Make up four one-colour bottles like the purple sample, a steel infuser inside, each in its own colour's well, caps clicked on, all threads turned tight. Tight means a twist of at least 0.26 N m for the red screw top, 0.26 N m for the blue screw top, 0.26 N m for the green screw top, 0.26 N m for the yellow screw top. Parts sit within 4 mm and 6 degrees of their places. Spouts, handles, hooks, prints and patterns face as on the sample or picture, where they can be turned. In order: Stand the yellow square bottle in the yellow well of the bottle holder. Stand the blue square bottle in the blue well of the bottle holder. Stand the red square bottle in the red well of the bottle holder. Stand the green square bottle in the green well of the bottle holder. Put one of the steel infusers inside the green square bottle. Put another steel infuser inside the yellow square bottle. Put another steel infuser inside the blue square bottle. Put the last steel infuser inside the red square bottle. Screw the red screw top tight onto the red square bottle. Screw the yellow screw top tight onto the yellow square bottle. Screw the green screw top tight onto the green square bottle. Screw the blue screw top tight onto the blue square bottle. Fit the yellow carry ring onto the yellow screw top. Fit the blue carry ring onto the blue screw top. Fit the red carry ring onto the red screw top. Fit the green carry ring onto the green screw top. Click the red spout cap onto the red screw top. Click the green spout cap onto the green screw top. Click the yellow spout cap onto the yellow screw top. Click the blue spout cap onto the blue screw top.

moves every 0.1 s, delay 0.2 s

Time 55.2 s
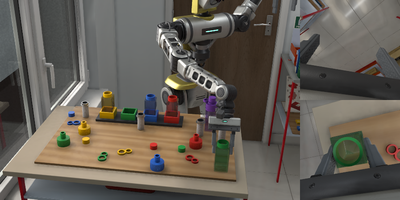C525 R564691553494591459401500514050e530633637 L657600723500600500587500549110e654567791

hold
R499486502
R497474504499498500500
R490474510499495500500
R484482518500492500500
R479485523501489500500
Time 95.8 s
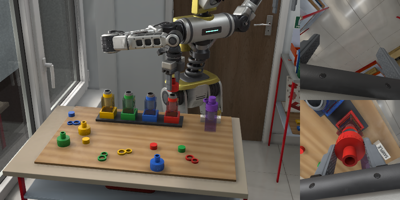C525 R523666644500600500557500582050e456623667 L657600723500600500587500549110e654567791

R500519500
R500516500499500500500
R500511500
R500505500
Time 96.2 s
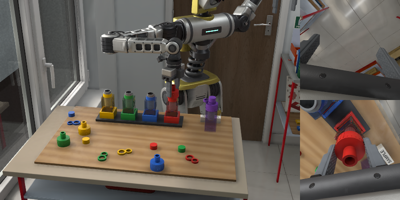C525 R523675644500600500557500582050e455623668 L657600723500600500587500549110e654567791

R500502500
hold
hold
R500502500500524500500
R500502500500549500500
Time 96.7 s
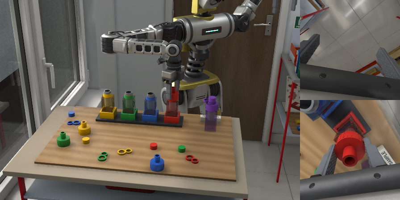C525 R523676644500600499557501582050e455623668 L657600723500600500587500549110e654567791

R500502500500559500500
R500502500500559499500
R500502500500560499500
R500502500500560500500
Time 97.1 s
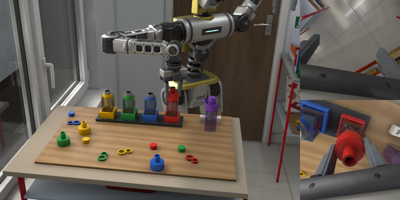C525 R523676644500600499596500529050e455624668 L657600723500600500587500549110e654567791

R500502500500560500500
R500502500500560499500
R500502500500560499500
R500502500500559500500
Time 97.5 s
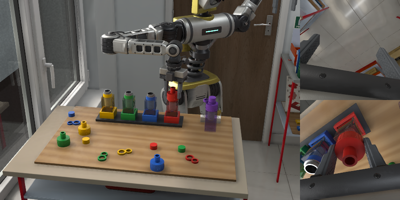C525 R523677644500600500583500444050e455624668 L657600723500600500587500549110e654567791

R500502500500559500500
R500502500499560500500
R500502500499560500500
R500502499500560500500
